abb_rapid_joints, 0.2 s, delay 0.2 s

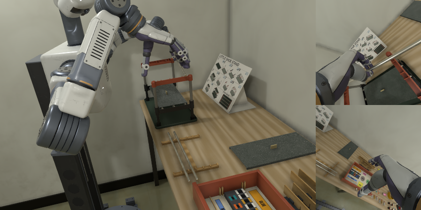R joints 81 72 -27 119 -84 103 -151, 411 -324 1354, 5 3 -100, 95 29 6, 96, tips 15 -12 123, 21 106 124, 4 106 125, -13 107 122, -28 104 102. L joints 124 87 -109 128 -113 85 -130, 444 406 1178, -6 14 -99, -97 -22 2, 7, tips 15 -35 124, 24 -57 126, 6 -58 125, -10 -42 56, -22 -42 51. Torso joints 798. Base. Camera 453 -1036 1572, -9 90 -42, 99 5 -11
T_ROB_R: MoveAbsJ [81.0,72.3,-26.6,118.9,-84.5,103.2,-151.5], vmax, fine, tool0;
T_ROB_R: g_MoveTo 96.0;
T_ROB_R: Set_thumb [15.0,-12.1,123.1];
T_ROB_R: Set_index [21.1,105.6,124.2];
T_ROB_R: Set_middle [4.0,106.3,125.3];
T_ROB_R: Set_ring [-12.5,106.7,121.6];
T_ROB_R: Set_little [-28.1,104.4,102.2];
T_ROB_L: MoveAbsJ [123.5,87.3,-108.6,128.2,-112.6,85.0,-130.1], vmax, fine, tool0;
T_ROB_L: g_MoveTo 7.4;
T_ROB_L: Set_thumb [14.7,-35.3,124.5];
T_ROB_L: Set_index [23.5,-57.2,125.8];
T_ROB_L: Set_middle [6.0,-58.1,125.0];
T_ROB_L: Set_ring [-10.1,-42.1,56.4];
T_ROB_L: Set_little [-21.7,-41.6,51.4];
Set_torso [798.2];
Set_base [0.0,0.0,0.0];

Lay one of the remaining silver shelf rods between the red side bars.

T_ROB_R: MoveAbsJ [80.7,72.5,-26.6,119.1,-84.5,103.0,-151.6], vmax, fine, tool0;
T_ROB_L: MoveAbsJ [128.1,102.7,-112.1,118.9,-110.1,76.7,-149.4], vmax, fine, tool0;
T_ROB_L: g_MoveTo 0.0;
T_ROB_L: Set_thumb [16.6,-46.5,121.2];
T_ROB_L: Set_index [22.2,-50.2,123.4];
T_ROB_L: Set_middle [6.3,-53.5,123.0];
T_ROB_L: Set_ring [-10.6,-41.7,56.9];
T_ROB_L: Set_little [-21.0,-40.7,52.2];
Set_torso [799.7];
Set_base [0.0,-0.2,0.0];
